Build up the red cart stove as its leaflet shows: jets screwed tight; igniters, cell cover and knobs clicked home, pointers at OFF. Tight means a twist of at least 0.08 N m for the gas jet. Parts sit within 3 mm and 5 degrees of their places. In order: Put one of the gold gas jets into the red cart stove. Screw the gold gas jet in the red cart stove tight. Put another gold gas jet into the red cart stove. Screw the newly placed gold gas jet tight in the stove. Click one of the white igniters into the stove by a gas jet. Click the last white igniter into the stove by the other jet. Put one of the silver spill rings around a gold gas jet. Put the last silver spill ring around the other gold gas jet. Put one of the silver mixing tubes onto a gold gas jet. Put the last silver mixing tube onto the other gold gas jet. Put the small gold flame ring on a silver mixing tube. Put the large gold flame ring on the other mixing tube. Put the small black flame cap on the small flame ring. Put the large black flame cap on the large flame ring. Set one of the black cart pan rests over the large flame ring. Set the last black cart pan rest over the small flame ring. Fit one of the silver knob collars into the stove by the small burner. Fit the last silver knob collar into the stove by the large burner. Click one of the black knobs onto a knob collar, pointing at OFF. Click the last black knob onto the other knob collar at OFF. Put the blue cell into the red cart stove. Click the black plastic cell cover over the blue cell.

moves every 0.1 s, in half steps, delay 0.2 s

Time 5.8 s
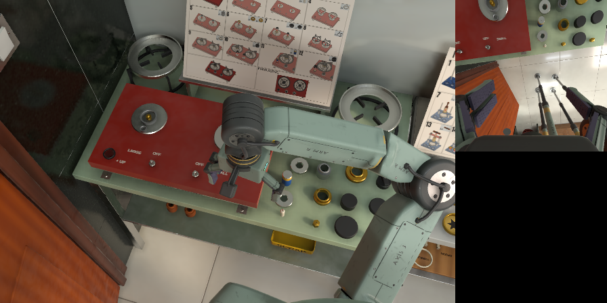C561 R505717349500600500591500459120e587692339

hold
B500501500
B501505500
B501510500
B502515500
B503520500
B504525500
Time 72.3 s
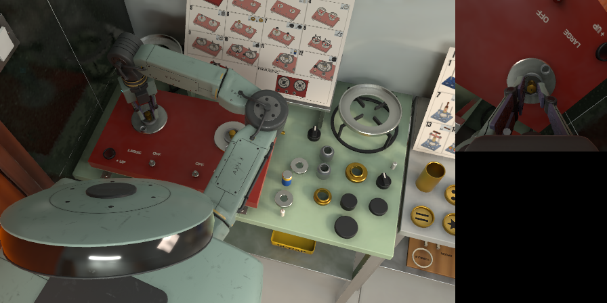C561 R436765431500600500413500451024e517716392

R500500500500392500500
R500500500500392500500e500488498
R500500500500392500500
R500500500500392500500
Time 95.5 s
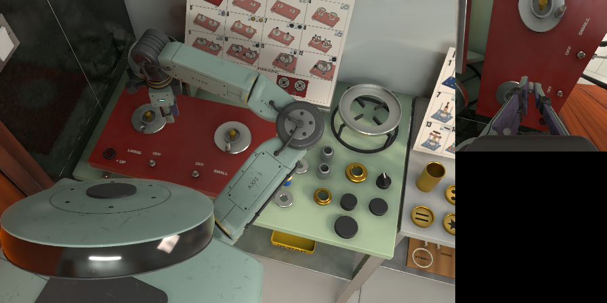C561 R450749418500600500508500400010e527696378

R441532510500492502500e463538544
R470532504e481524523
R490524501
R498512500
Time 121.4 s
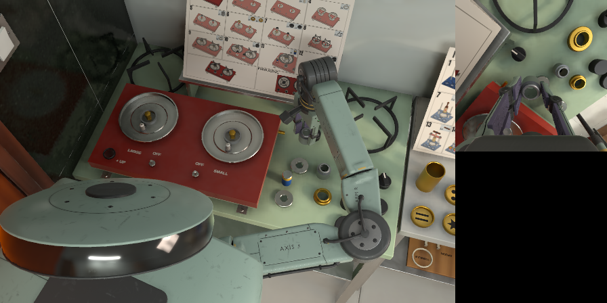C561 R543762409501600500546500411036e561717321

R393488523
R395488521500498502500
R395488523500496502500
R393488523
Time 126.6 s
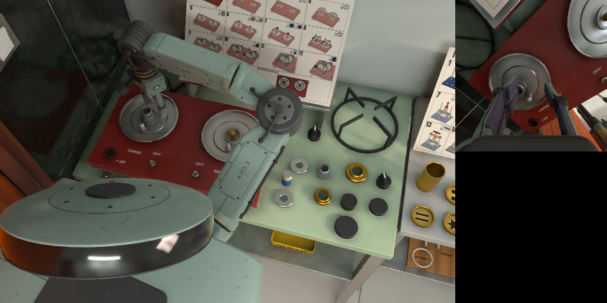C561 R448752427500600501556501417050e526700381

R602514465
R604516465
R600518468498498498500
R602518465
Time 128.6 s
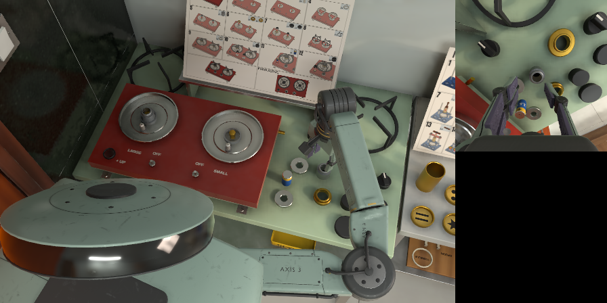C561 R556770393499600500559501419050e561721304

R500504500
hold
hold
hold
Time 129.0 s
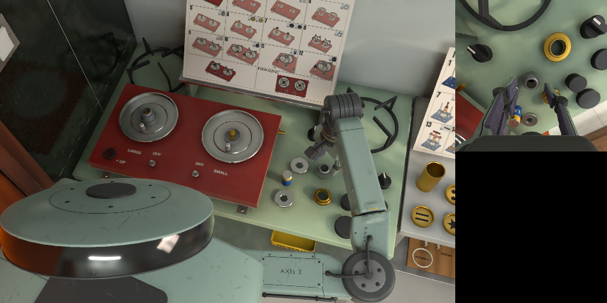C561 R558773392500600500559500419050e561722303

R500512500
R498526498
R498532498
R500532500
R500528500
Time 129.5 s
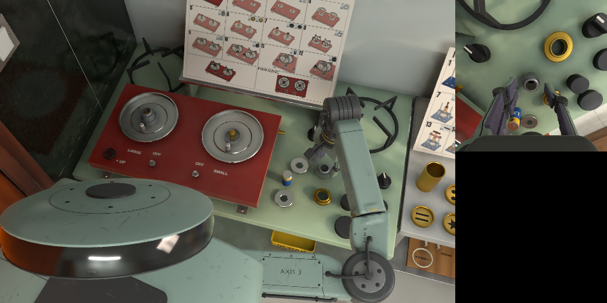C561 R558776392500600500559500419050e561724302

R500518500
R500508500
hold
hold
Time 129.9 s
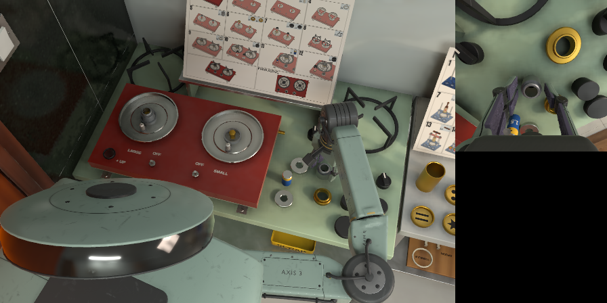C561 R558781392500600500559500419051e562726302

R500500500500500500460
R500500500500500500460
R500500500500500500460
R500500500500500500460
R500500498500500500462
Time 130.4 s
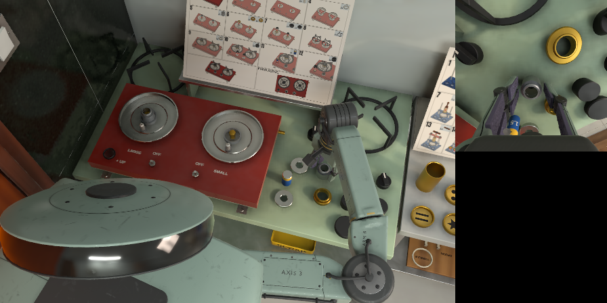C561 R558782392500600500559500419045e562727302

hold
R500500500
hold
hold
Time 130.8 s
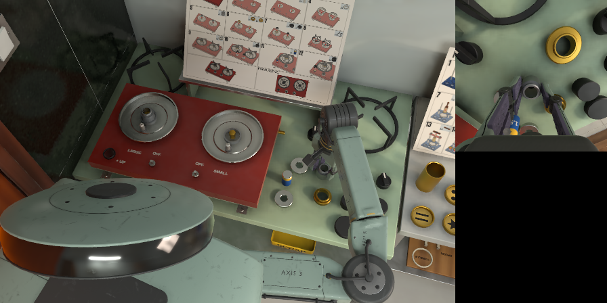C561 R558782392500600500559500419037e562727302

hold
R498490500
R490480503
R471468512
R447458521
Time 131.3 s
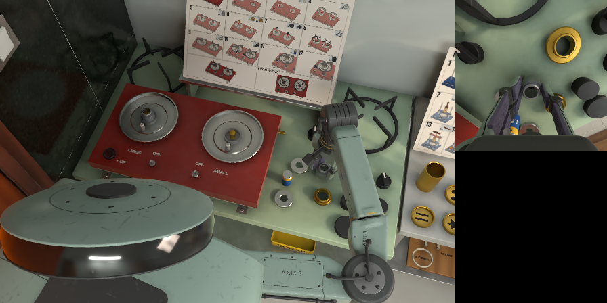C561 R558780392500600500559500419036e562726302

R430456527
R420456529500502500500
R414456530
R412458532
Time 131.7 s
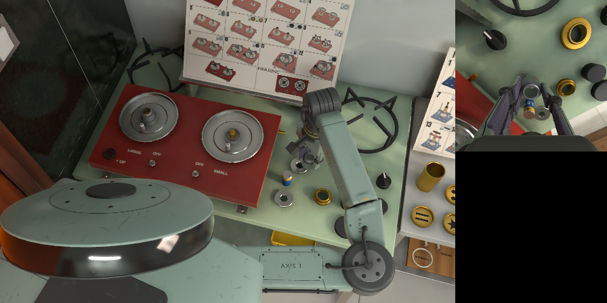C561 R546772396500600500559500419036e562721307

R412460532
R412460534500502500500
R412462532
R414464532500502502500
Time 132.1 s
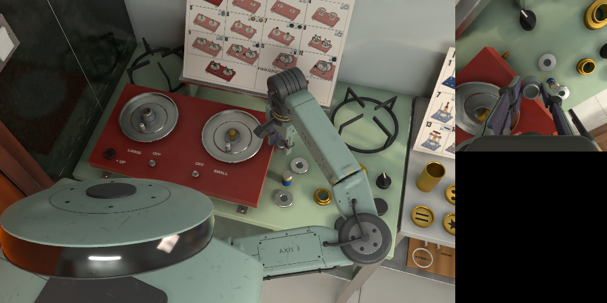C561 R524761404501600500557499418036e560712322

R416464531
R416466531
R428476527
R441484522500502500500
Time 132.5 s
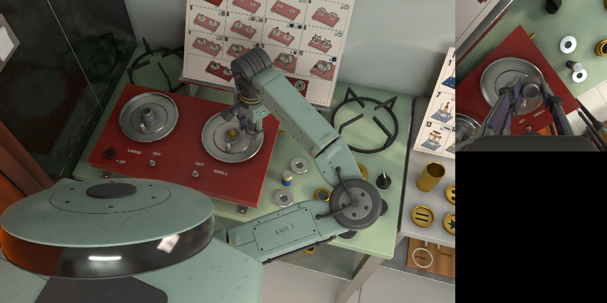C561 R507754410500600500557500418036e557707333

R461496513
R480506507
R494506502
R498502500500500502500
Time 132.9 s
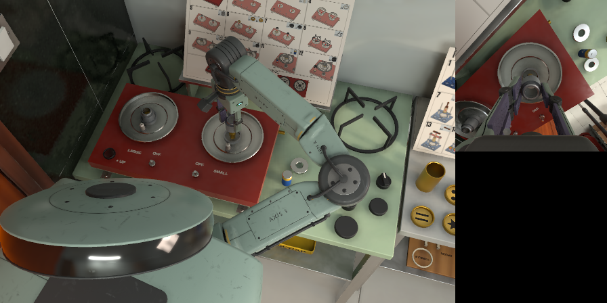C561 R496752414501600500556499417036e552703345

R500500500
hold
hold
hold
R502512500
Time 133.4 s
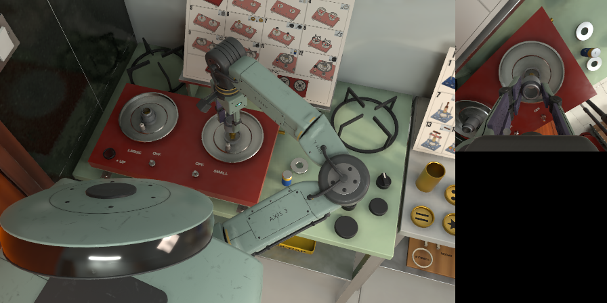C561 R496753414500600500556500417036e553703345

R504526500
R502530500
R500528500
R500524500
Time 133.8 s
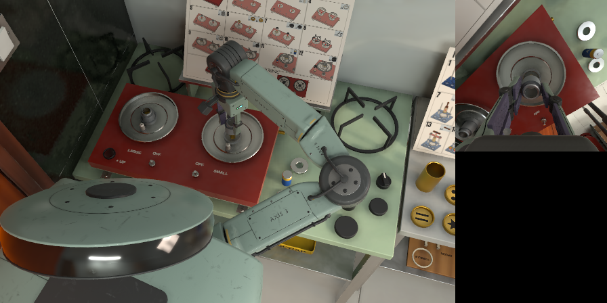C561 R496757414500600500556500417036e553705345

R500520500
R500518500
R500520500
R500518500
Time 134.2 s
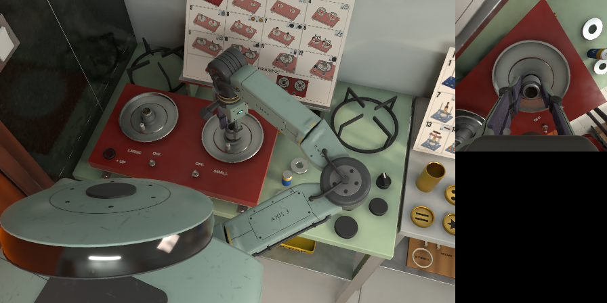C561 R496762414500600500556500417036e554707345

R500516500
hold
R500502500
hold
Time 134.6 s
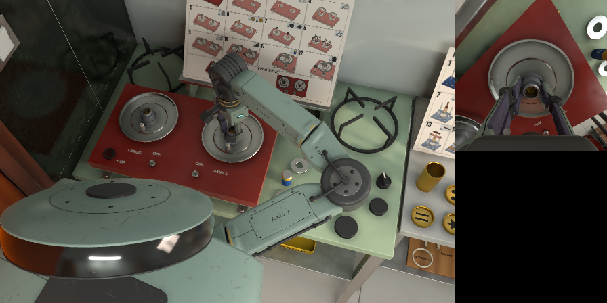C561 R496765414500600500556500417037e554709345

hold
hold
R500500500500500500510
hold
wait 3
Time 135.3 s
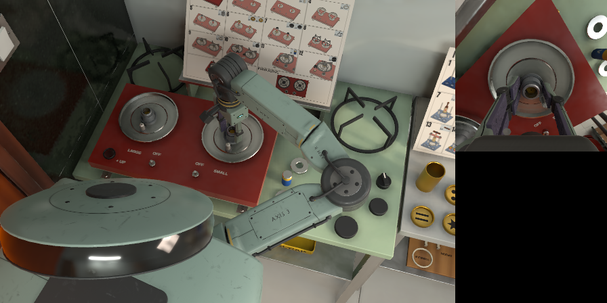C561 R496765414500600500556500417046e554709345

hold
R500486500
R504470498500500500514
R515452489
R533442478
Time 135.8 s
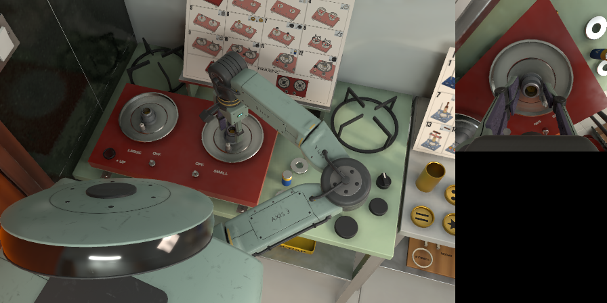C561 R497762414500600500556500417048e554708344

R559462458500498500500
R581494445
R590518438
R588526440
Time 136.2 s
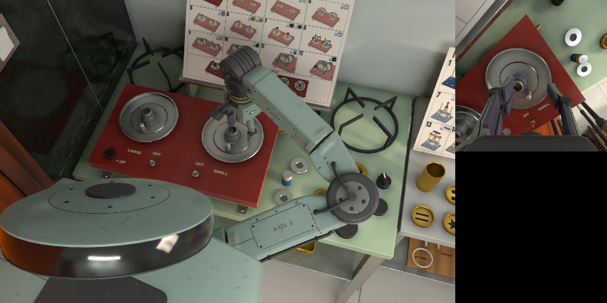C561 R506754407500600500557500418061e556706336

R588532440498498498500
R588534440
R588536440500498500500
R586536440e492530412
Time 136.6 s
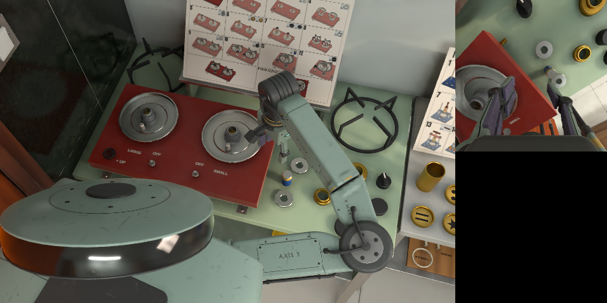C561 R526760394500600500557500418061e561713315

R586540440
R583538445498498498500
R575538449
R560534460
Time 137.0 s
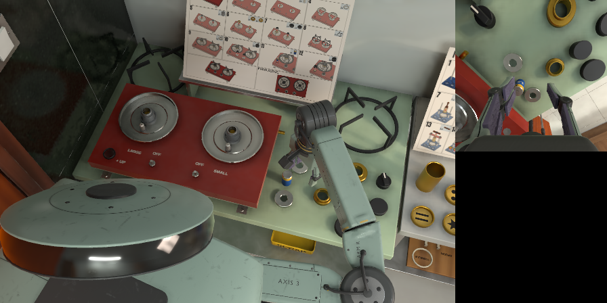C561 R545768382499600500558501419061e560721295

R537528476
R517522489
R506512496
hold
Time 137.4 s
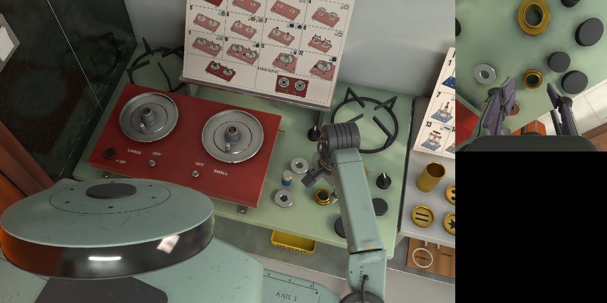C561 R556775374500600500559500419061e557727285

hold
hold
hold
R500512500
R500524500
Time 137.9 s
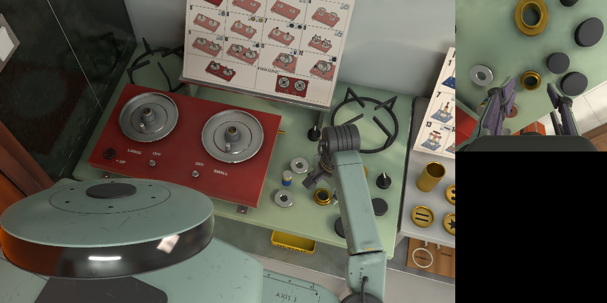C561 R556776374500600499559500419061e557727285

R500530500
R500530500
R500526500
R500518500
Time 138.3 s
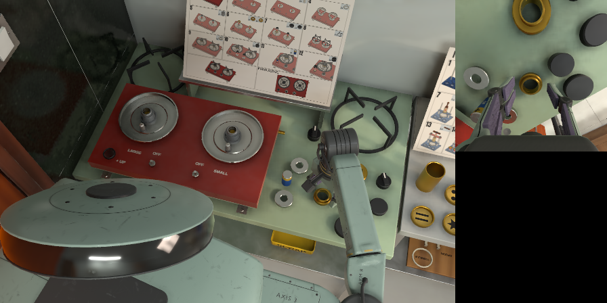C561 R556781374500600499559499419061e557729284

hold
R500502500
R500500500502500500460
R500500500502500500460
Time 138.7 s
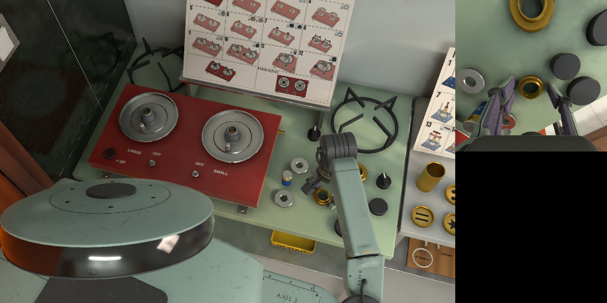C561 R556784374500600499559499419061e557731284

R500500500500500500460
R500500502500500500460
R500500502500500500460
R500500500500500500490
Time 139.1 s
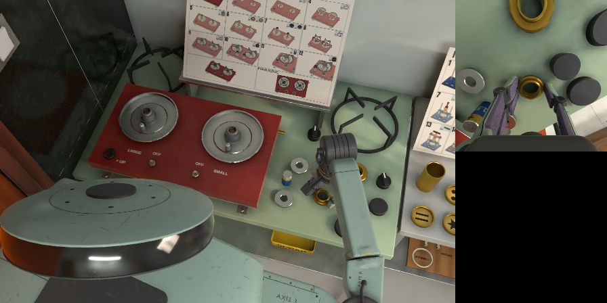C561 R556784374500600500559500419047e557732284

R500500500500500500490
R500500500500500500490
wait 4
R500486500
R496470502
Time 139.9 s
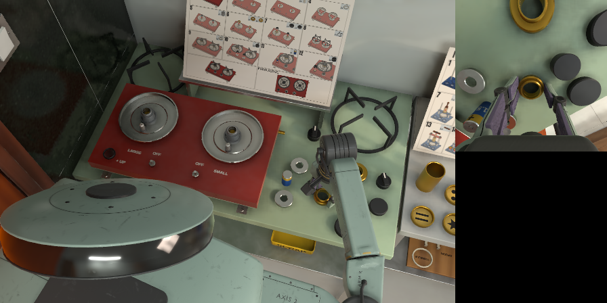C561 R556784374500600500559500419047e557732284

R483450511
R465436524
R444434538
R429444549
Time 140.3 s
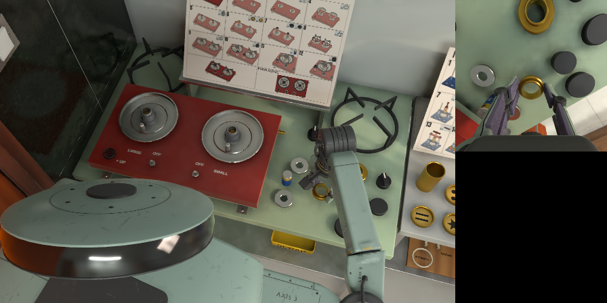C561 R554776376500600500559500419047e558728285

R419456555500502500500
R414462560
R412466562
R414470560500502502500
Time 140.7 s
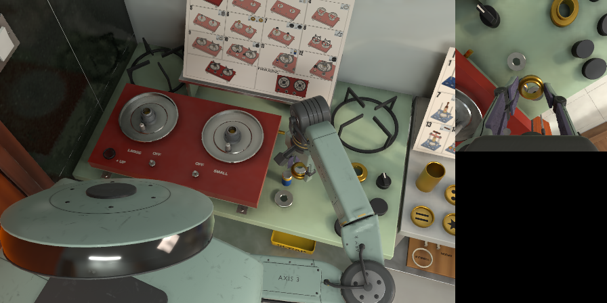C561 R535764388501600500558499419047e561717303

R412472560
R412474562
R412474560
R412476560500502500500
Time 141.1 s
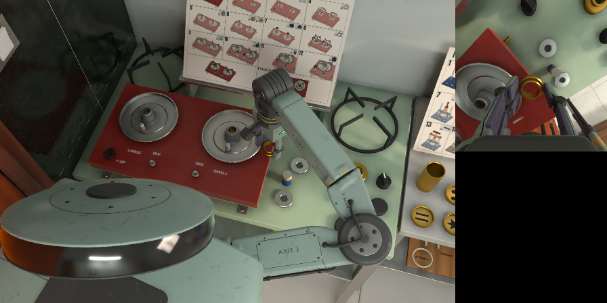C561 R518759399500600499557499418047e560712318

R423482553
R437490544
R462502526502500502500
R479508513
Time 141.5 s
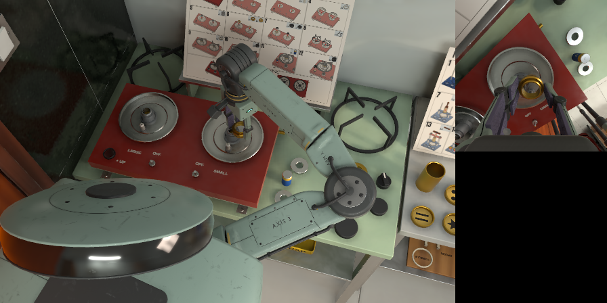C561 R501754411501600499556499417047e555705339

R492506505
hold
R500500500
hold
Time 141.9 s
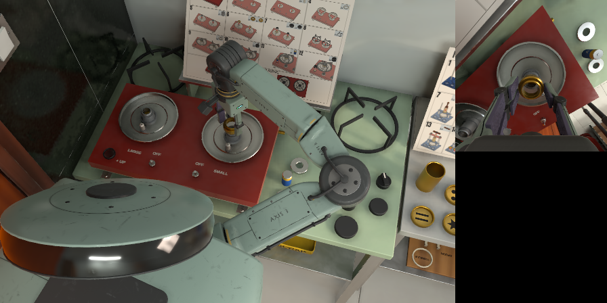C561 R496755414500600500556500417047e553705345

hold
R500508500
R500518498
R500522498
R500520500
R500516500
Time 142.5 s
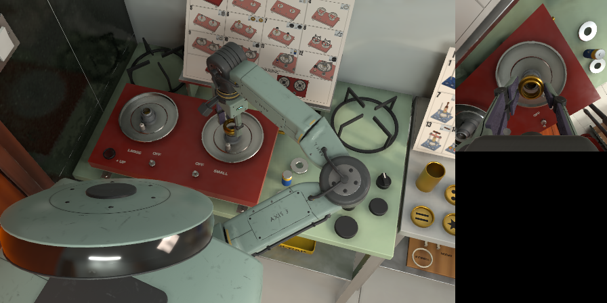C561 R496757414500600500556500417047e553706345

R500512500
hold
hold
hold
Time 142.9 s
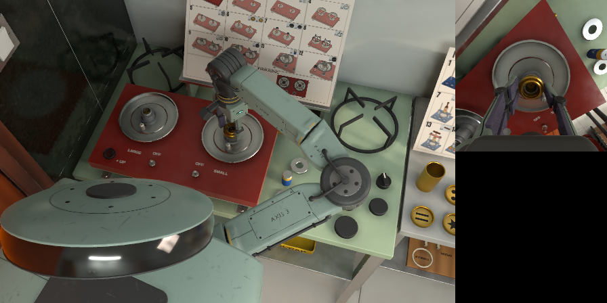C561 R496761414500600500556500417047e554707345

R500500500500500500510
R500500500500500500509
hold
hold
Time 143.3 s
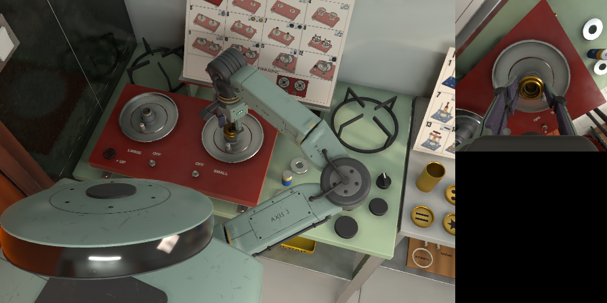C561 R496761414500600500556500417050e554707345

hold
hold
R500490500
R504476500500500500516
R522462495
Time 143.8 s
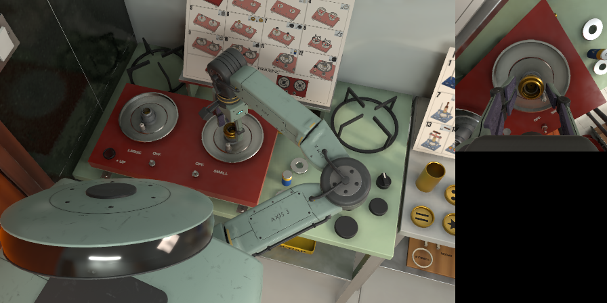C561 R496761414500600500556500417056e554707345

R543456489
R569474482
R589494474
R597512474500498500500
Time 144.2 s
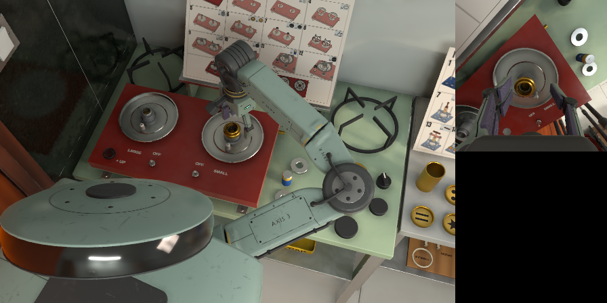C561 R503753412500600500556500417072e555705341

R599518474
R597524474
R595528474
R595530474498498498500
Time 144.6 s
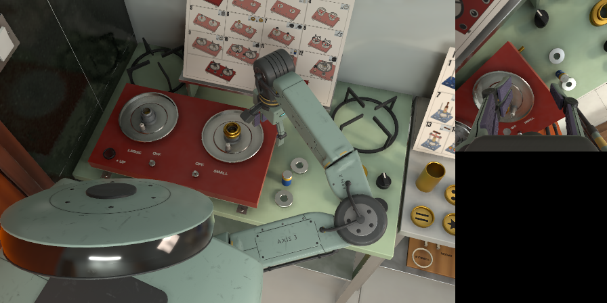C561 R524755407500600501557501418072e559710327

R595530474
R595528476
R595530474
R595530474
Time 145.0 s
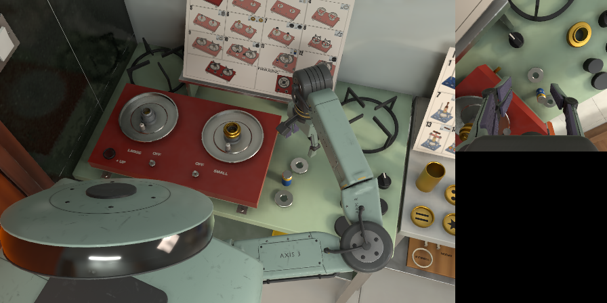C561 R544762401500600500558500419072e561716315

R591530476500498500500
R593532476
R587532476
R575530479
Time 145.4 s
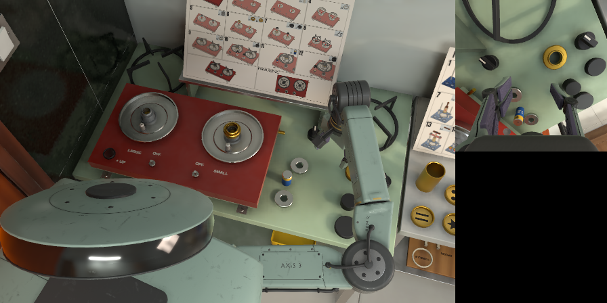C561 R565768396499600500559500419072e562722308

R559528484
R537524490
R516518497
R506510500
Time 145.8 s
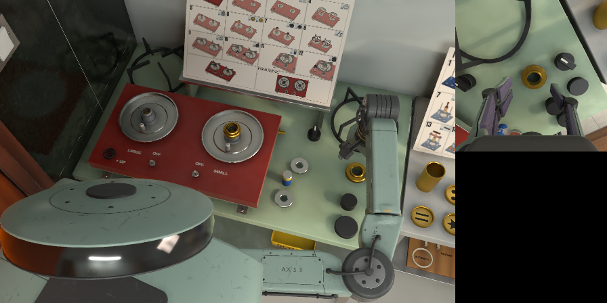C561 R580776392499600499559500419072e562726305

hold
hold
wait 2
R498510500
R498522498
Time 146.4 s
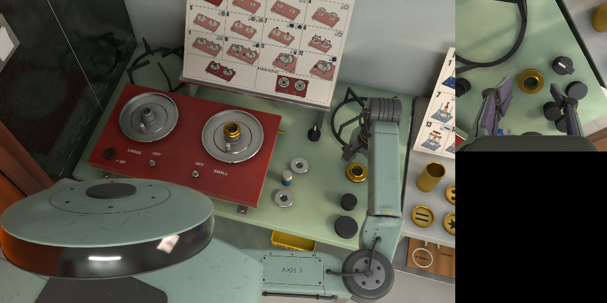C561 R581777392500600500559500419072e562726304

R498530498
R498530500
R500522502
R500516500
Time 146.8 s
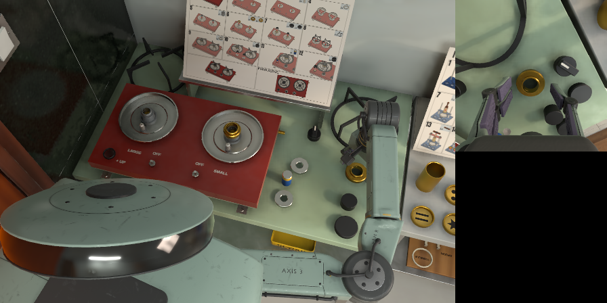C561 R581782392500600499559500419072e562729304

R500508500
hold
R500500500
R500500500502498498460
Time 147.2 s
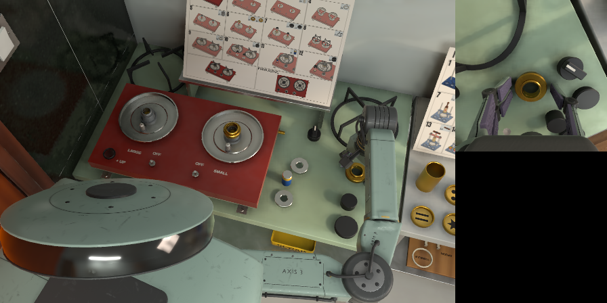C561 R581785392500600499559500419072e562730304

R500500500502498500460
R500500500500500500460
R500500500500500500460
R500500500500500500460
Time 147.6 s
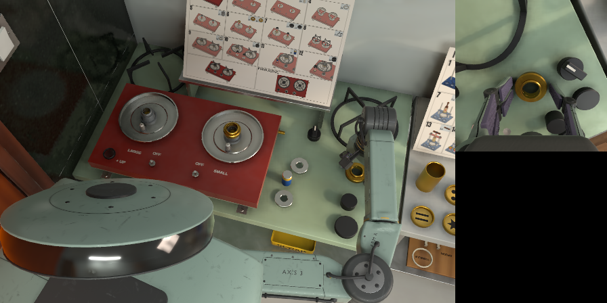C561 R581785392500600500559500420066e562730303

R500500500500500500490
R500500500500500500490
R500500500500500500490
hold
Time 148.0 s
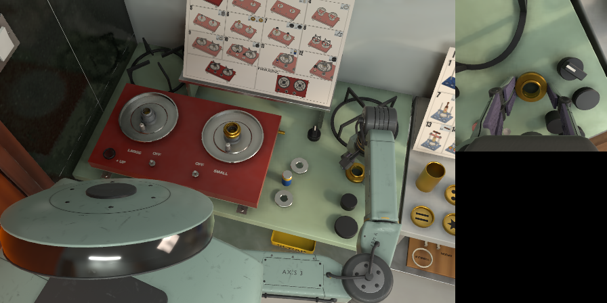C561 R581785392500600500559500419058e562730303

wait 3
R500488500
R500472500
R500444500
R498422500
R486408505
R468410508e493436510
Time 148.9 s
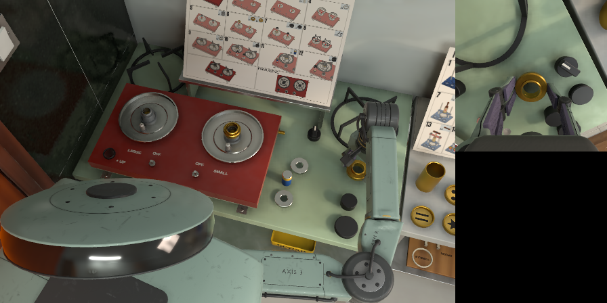C561 R581776392500600500559500419058e562725304

R441428518e491432513
R415452523e493452514
R402472528500502500500e495468520
R402484528
